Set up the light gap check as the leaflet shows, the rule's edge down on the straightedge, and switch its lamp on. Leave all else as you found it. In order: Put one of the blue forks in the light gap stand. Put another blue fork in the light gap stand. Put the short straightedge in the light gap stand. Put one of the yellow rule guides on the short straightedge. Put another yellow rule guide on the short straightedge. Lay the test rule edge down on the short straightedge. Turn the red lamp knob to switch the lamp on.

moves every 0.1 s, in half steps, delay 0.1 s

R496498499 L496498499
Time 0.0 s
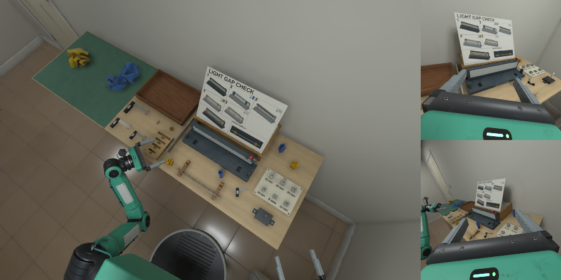C566 R558703234483509598599503517110e549683090 L429730340587521545545507411110e388794263

R496494499 L496496499
R498488499e502490501 L498488499e500490500
R498478499e502480501 L498478499e501478498
R496466499e502468501 L496468499e501468498
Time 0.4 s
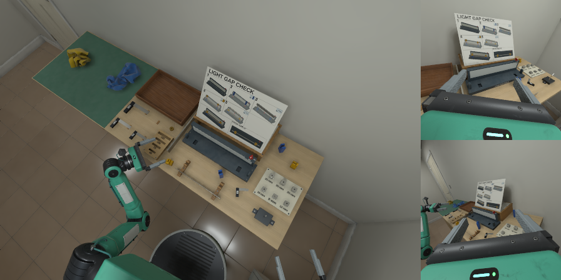C566 R558701234483509598599504517110e549680090 L429727340587521545545507411110e388792263

R496456499e500460500 L496460499e500462500
R496448499e500454500 L496450499e500456506
R498448499e500452500 L498448499e501454509
R498450499e500454500 L498450499e500456506
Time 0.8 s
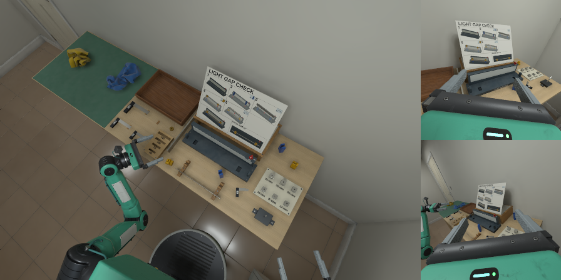C566 R558691234483509598599504517110e548671090 L429717340587521545545507411110e388783264

R496454499e500458500 L496454499e499458502
R496456499e500458500 L496456499e500458500
R496458499e502460501 L496458499e501458496
R496456499e502458501 L498458499e501458496
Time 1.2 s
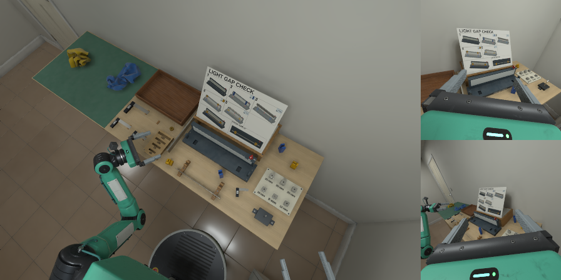C566 R558682234483509598599504517110e548662090 L429708340587521545545507411110e388774264

R496454499e502458501 L498456499e501456498
R496454499e502456501 L496454499e500456500
R496454499e502456501 L496454499e500456500
R496456499e502456501 L496456499e501458498
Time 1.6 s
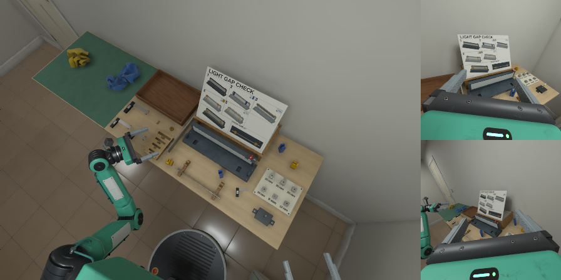C566 R558674234483509598599504517110e548655090 L429700340587521545545507411110e388767264

R498456499e502458501 L496458499e501458498
R498456499e502458501 L496458499e500458500
R496454499e502458501 L498456499e500458500
R496456499e502458501 L498456499e501458498
